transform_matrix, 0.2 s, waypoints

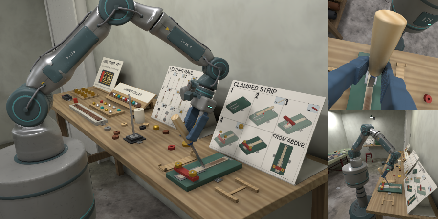R 411 -311 983, -45 22 -87, 34 94 6, 29. Camera -395 -1073 1434, 65 69 -30, 71 -70 -9
matrix: -0.825 0.340 -0.451 0.411 0.268 0.939 0.217 -0.311 0.497 0.059 -0.866 0.983; gripper: 0.029

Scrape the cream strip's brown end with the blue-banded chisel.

matrix: -0.825 0.336 -0.455 0.423 0.262 0.940 0.218 -0.313 0.501 0.061 -0.864 0.981; gripper: 0.018
